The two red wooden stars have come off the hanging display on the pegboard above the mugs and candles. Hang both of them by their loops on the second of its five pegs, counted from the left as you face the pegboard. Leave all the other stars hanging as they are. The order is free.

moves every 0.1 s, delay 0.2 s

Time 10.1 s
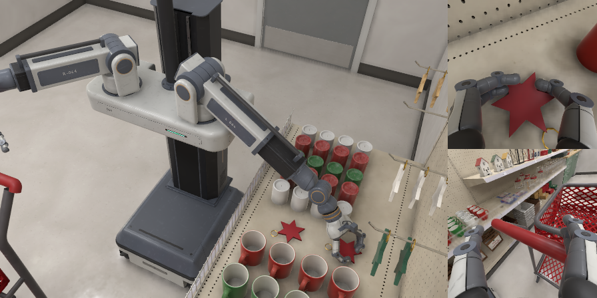C545 R326705452526530408403513477126t500425646i512574647m488574647e331688521 L605794423549570448421510439030t500528632i512489624m488472630e557741468

L501501500t500494496i500495503m500515497
L501498500t500496497i500494503m500513498
L500493499t500497497i500494502m500511498
L500487499t500497498i500495502m500509498
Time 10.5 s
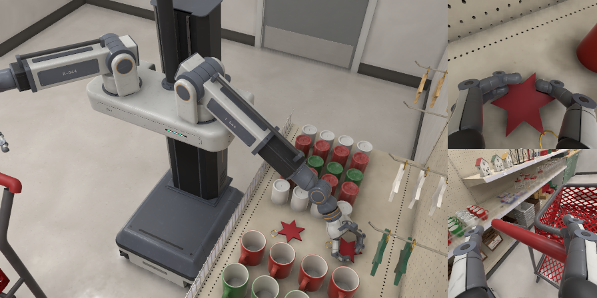C545 R326705452526530408404513477126t500425646i512574647m488574647e331688521 L606794423550570448422510439030t500528630i512490627m488472631e557741468

L500482500t500498499i500496502m500507498
L500479501501501499500t500495498i500499500m500508497
L500478501503503498500t500491496i500503498m500511496
L499479502506506497500t500489495i500505497m500512495
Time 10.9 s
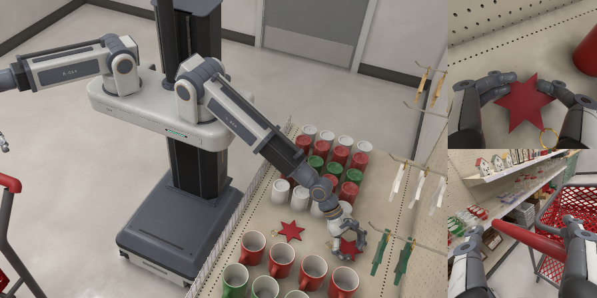C545 R326705452526530408403513477126t500425646i512574647m488574647e331688521 L606790423549570448421510439034t500530630i512484630m488474632e557737468

L498480503508509495500
L498481504510510494500t500490497i500502500m500512496
L498480505510510494500t500493498i500499501m500511496
L497482505510509494500t500494499i500498502m500511497
